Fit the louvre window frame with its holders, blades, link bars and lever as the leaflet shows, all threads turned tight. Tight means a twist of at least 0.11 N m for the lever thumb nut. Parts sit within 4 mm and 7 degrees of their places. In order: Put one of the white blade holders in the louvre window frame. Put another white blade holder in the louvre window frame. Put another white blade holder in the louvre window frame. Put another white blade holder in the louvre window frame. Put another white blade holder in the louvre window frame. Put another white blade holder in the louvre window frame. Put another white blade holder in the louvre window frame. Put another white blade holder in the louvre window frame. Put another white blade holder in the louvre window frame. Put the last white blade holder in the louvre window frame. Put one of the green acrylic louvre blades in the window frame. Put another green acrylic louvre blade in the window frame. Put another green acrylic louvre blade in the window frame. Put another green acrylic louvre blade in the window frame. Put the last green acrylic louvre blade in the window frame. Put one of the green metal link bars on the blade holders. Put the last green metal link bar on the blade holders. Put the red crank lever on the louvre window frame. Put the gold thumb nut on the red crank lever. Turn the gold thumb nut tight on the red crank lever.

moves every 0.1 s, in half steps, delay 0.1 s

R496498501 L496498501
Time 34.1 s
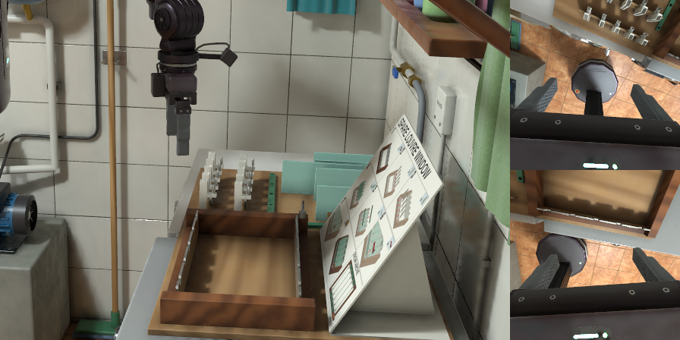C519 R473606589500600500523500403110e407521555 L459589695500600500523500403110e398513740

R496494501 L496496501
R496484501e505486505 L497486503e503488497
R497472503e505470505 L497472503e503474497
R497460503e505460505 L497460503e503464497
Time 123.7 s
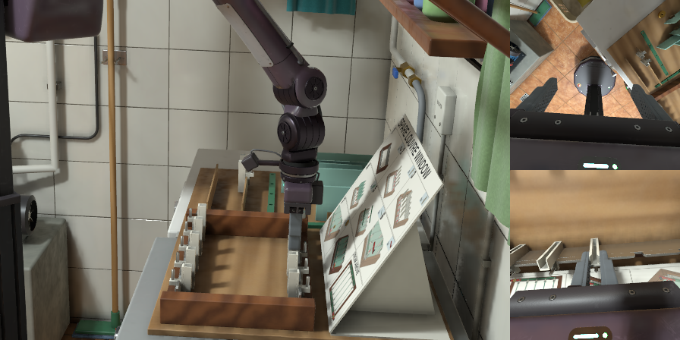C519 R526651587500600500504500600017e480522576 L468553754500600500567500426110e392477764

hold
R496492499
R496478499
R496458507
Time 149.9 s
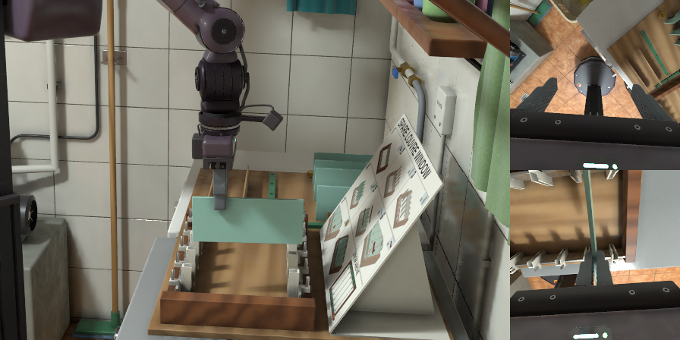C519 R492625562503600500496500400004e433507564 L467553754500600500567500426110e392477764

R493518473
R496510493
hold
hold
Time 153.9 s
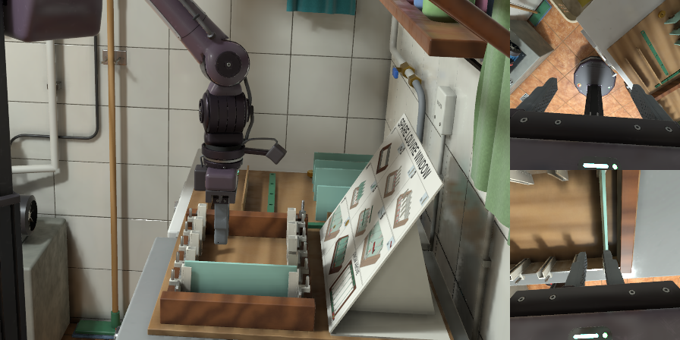C519 R495636561501600500496500400024e443512564 L467552754500600500567500426110e392477764

R566500612501500496500
R566498612500500494500
R564498613498500494500
R562496614498500494500e579538522
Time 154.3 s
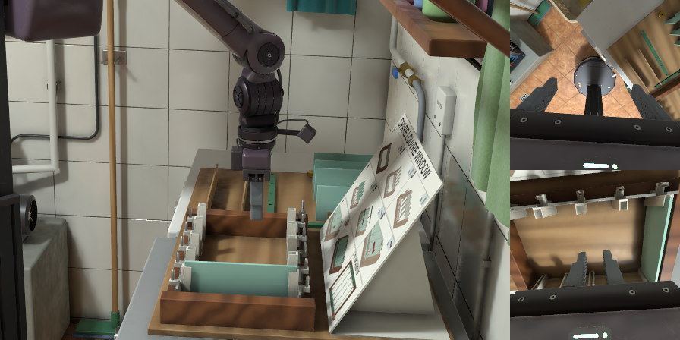C519 R511635586504600500496500400024e454517565 L468553754500600500567500426110e393477764

R562496614500500494500e578540528
R564498611500502494500
R564500611500500494500
R564498613500500494500
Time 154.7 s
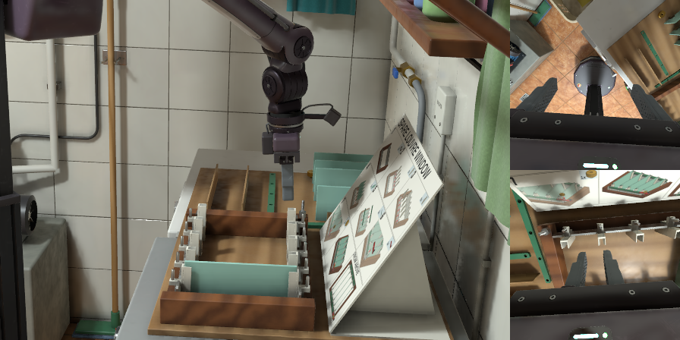C519 R525635611509600500496500400024e472525571 L467553754500600500567500426110e392476764

R564496613500500494500
R564496611500500494500
R561498610
R555504603499500496500
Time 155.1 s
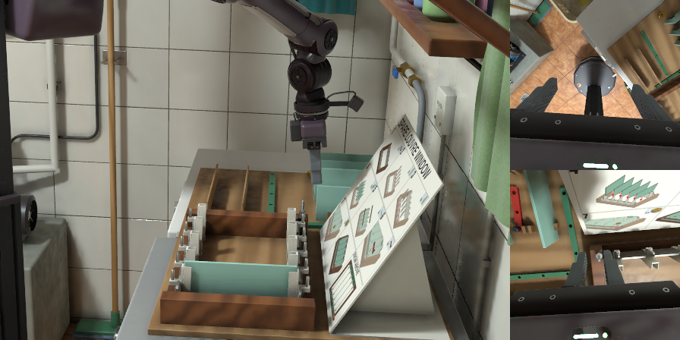C519 R541635636513599500496500400024e490530586 L468553754500600500567500426110e392476764

R548512591
R530518558
R514520527501500498500
R504512507
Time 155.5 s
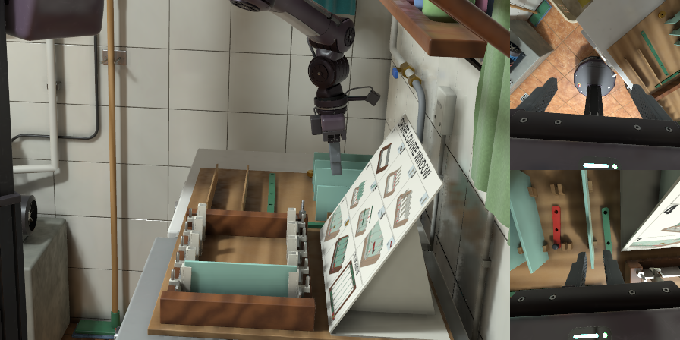C519 R552638655514599499496499400024e502535603 L468553755500600500567500426110e392476764

hold
hold
hold
R496510501
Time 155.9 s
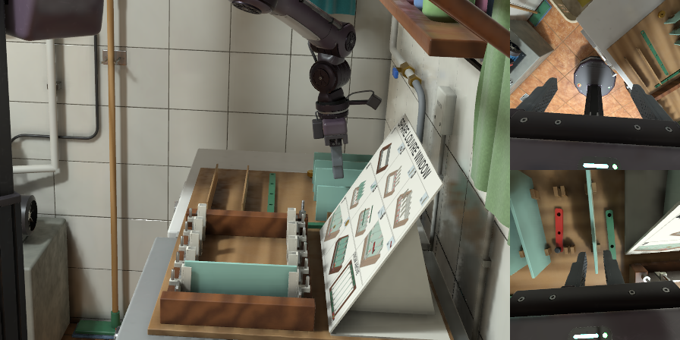C519 R552640656515599500496500400024e502536604 L467552754500600500567500426110e392476764

R498522501
R498536499
R496544499
R496536501
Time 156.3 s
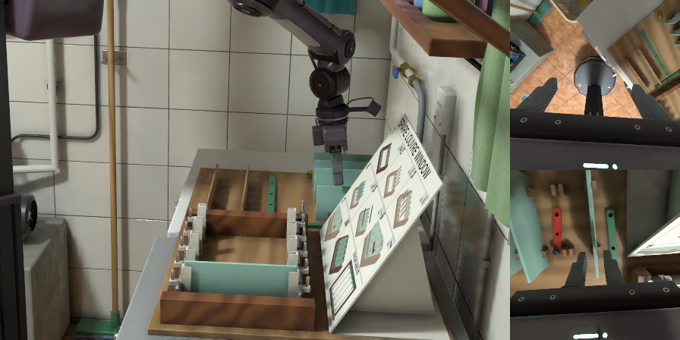C519 R553645656515599499496500400024e503538606 L468553754500600500567500426110e392476764

R498520501
R496508499
hold
hold
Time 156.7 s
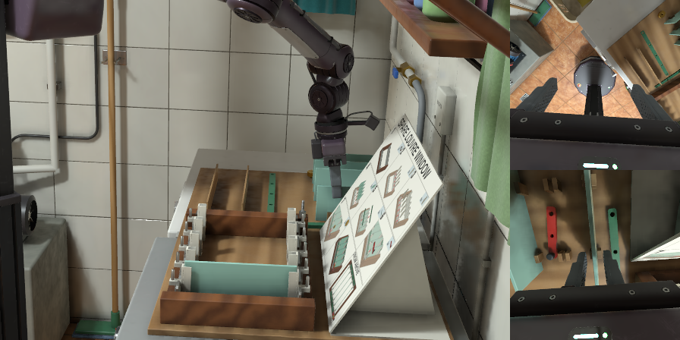C519 R553651656515599500496500400024e504540608 L468553754500600500567500426110e392476764

R498498501500500500476
R498498501
hold
hold
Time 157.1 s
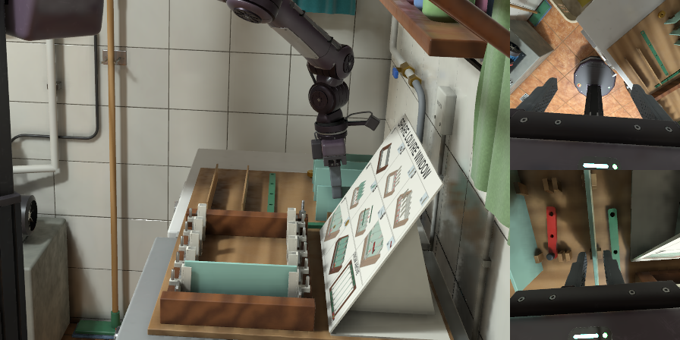C519 R553651656515599500496500400024e504540608 L468552754500600500567500426110e392476764

hold
hold
hold
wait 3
R496486499
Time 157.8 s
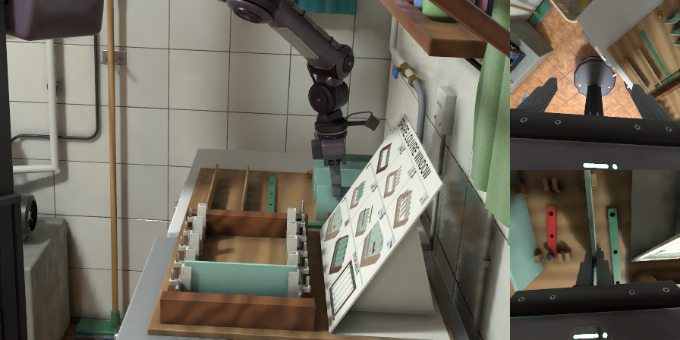C519 R553651656515599500496500400004e504540608 L468553754500600500567500426110e392476764

R494472500e504486501
R484452500
R465438501
R434434502
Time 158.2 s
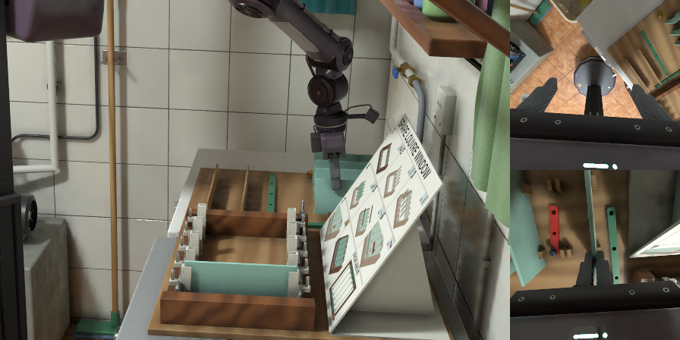C519 R551646656515599500496500400004e503537605 L468553754500600500567500426110e392477764

R407434503
R394440492
R394448477499500498500
R403458450
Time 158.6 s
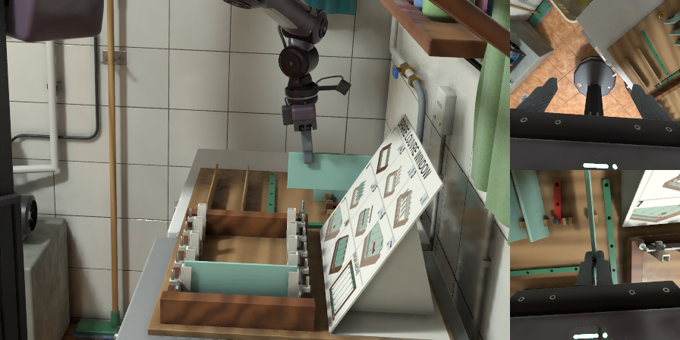C519 R533632656515599500496500400004e497532594 L467552754500600500567500426110e392477764

R417468425
R432482403
R443492391
R451496389499500498500e388472433
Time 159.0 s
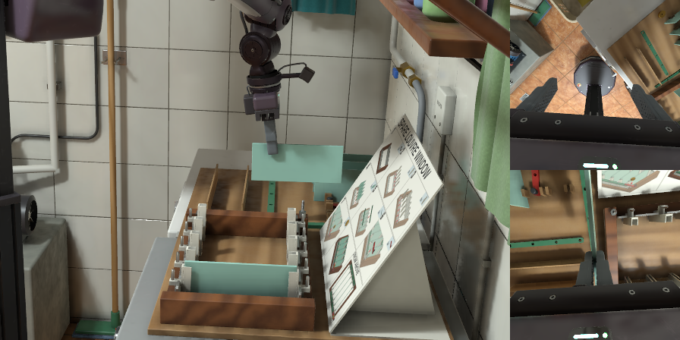C519 R515625641516599500496500400004e481527577 L468553754500600500567500426110e392477764

R457498388e379474444
R458498387e381468460
R458498385e383466474
R458498387499500498500
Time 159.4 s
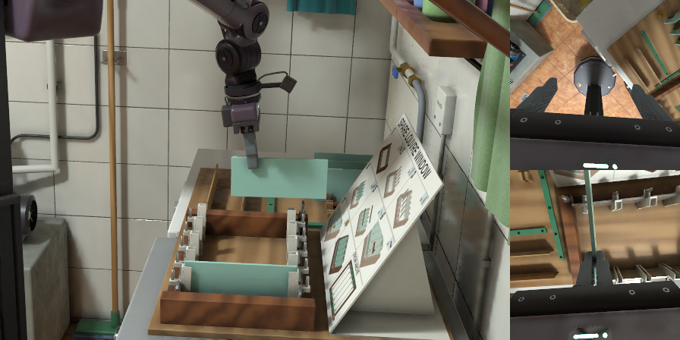C519 R506625615517599500496500400004e454520564 L467552754500600500567500426110e392476764

R458498387
R458500387499500498500e433434512
R459502389e478412525
R464506398499500498500e507418527
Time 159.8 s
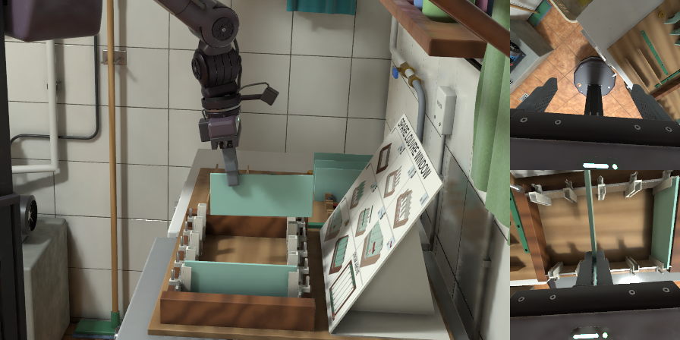C519 R497625590518598500496501400004e432509564 L467552754500600500567500426110e392477764

R470512415e527442522
R481516445e537468515
R489520476e539488506
R494512493e525498501
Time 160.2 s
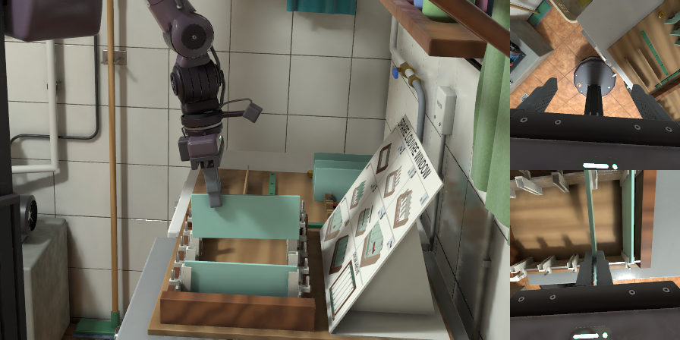C519 R491628572518598500496500400004e436496569 L468553754500600500567500426110e393477764

hold
hold
hold
R496504499
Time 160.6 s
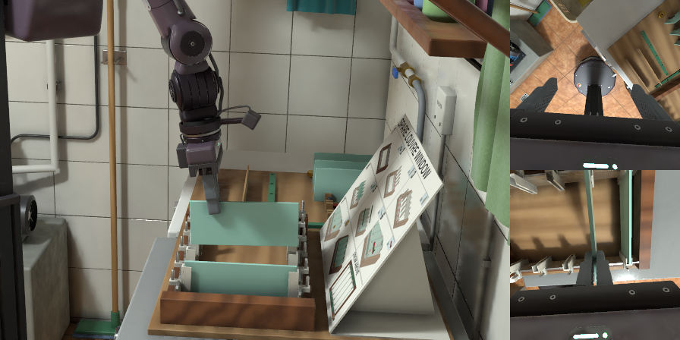C519 R490629571518598500496500400004e439495569 L468553754500600500567500426110e392477764

R498510499
R498510501
R498506501
R494504500
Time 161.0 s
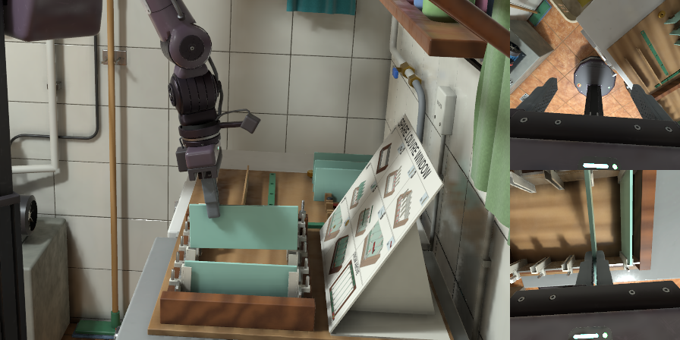C519 R490631571518598500496500400004e440497568 L468553754500600500567500426110e392477764

R488502501e514496505
R490504501e522494506
R496506501e524500504
R500514500501500502500
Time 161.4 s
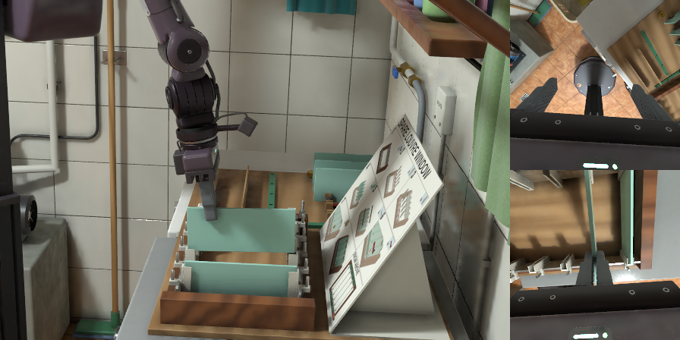C519 R489633571518598500496500400004e443496569 L467553754500600500567500426110e392477764

R502522499500500506500
R502534499
R500542500
R498546501500500500500
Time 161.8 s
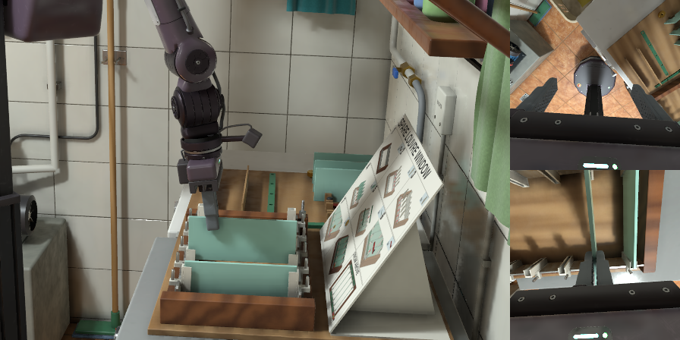C519 R490638571515599500496500400004e449500568 L468553754500600500567500426110e392477764

R498544501
R498534501
R498522501
R496510501
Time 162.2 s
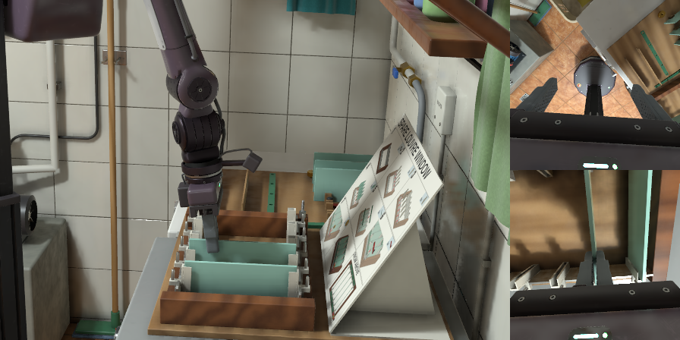C519 R490648571515599500496500400004e455507567 L468553754500600500567500426110e392477764

hold
hold
hold
R498498499500500500520
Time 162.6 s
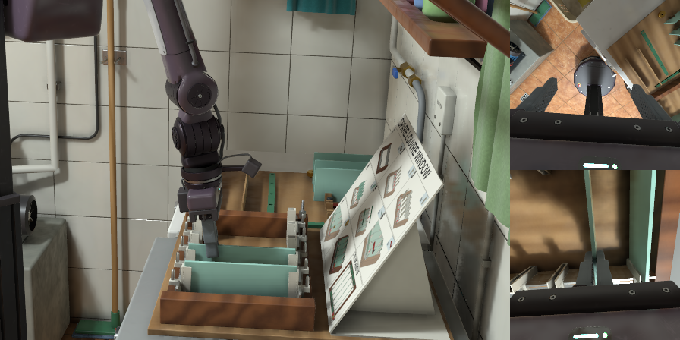C519 R490650571515599500496500400004e456509567 L467553754500600500567500426110e392477764

hold
hold
hold
hold
hold
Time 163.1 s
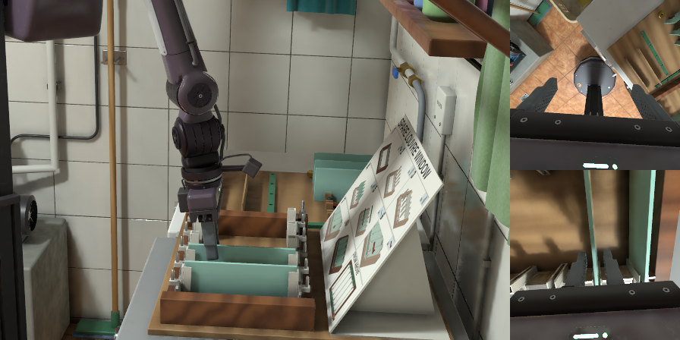C519 R490650571515599500496500400024e456509567 L468553754500600500567500426110e392477764

R498496501
R498484501
R498468501
R497440505
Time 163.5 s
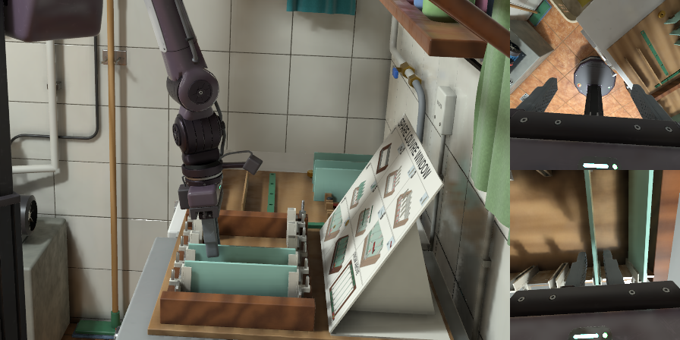C519 R490647571515599500496500400024e455507567 L468553754500600500567500426110e392477764

R500420515
R517436553
R533464597501500502500
R543486617
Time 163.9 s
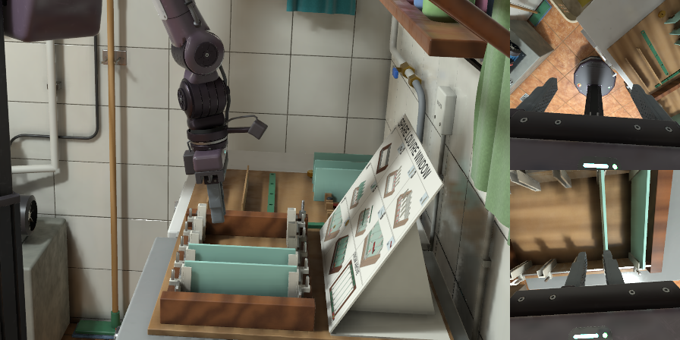C519 R493634579515599500496500400024e449498569 L467552754500600500567500426110e392477764

R545498618501500504500e551542496
R543500619501500504500
R541498617499500504500
R539498618499500504500
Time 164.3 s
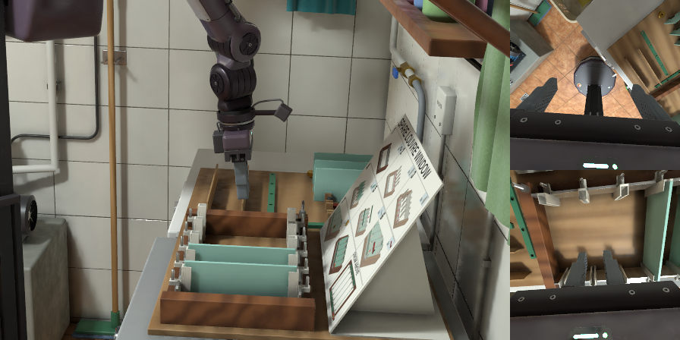C519 R504633605512599500496500400024e459505569 L468553754500600500567500426110e393477764

R539498618501500504500
R539498618501500504500
R541498617499500504500
R543498617500500506500
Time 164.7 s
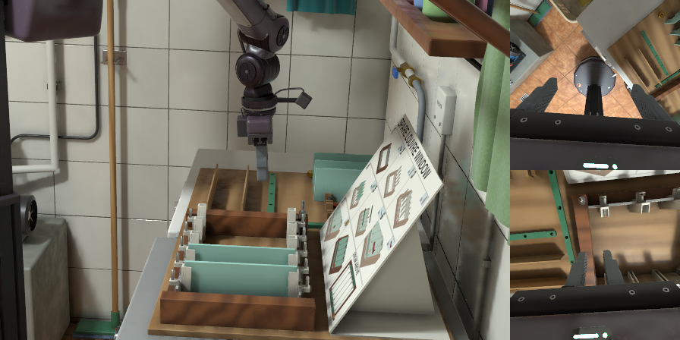C519 R513633631508600500496500400024e477519575 L467552754500600500567500426110e392477764

R543498617
R544500614501500504500
R549500611499500504500e566554596
R558502606499500504500
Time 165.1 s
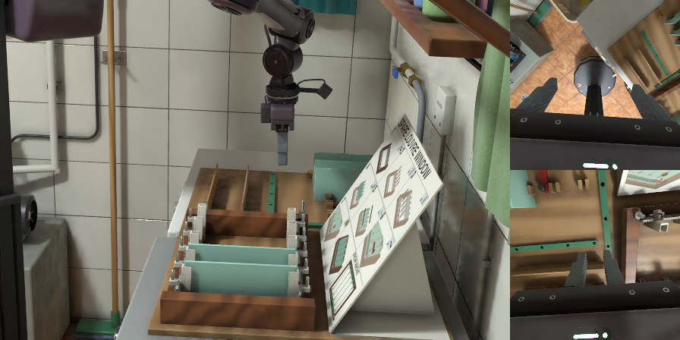C519 R524633657504600500496500400024e494535590 L468553754500600500567500426110e392477764

R571504599501500504500
R585510582501500504500
R595512567
R593516553500500500500
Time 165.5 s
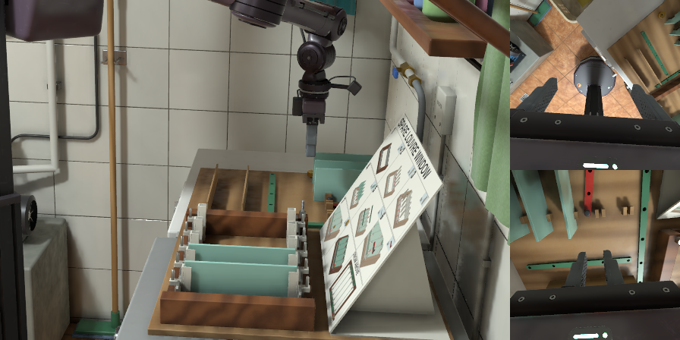C519 R542635678500600500496500400024e505544614 L468553754500600500567500426110e392477764

R583518539500500500500e514504610
R558516523e507494587
R535510513
R513506503
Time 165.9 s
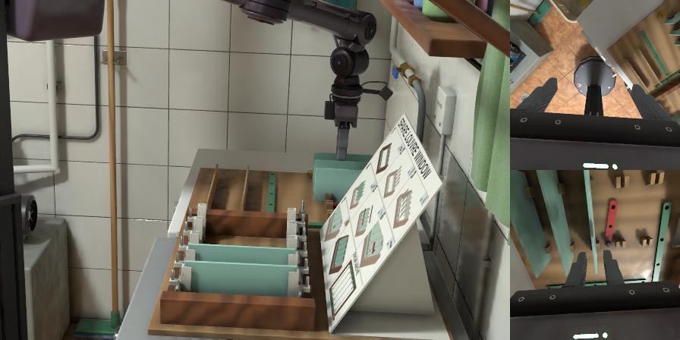C519 R558639686499600500496500400024e508545635 L468553754500600500567500426110e392476764

hold
hold
hold
R496510501
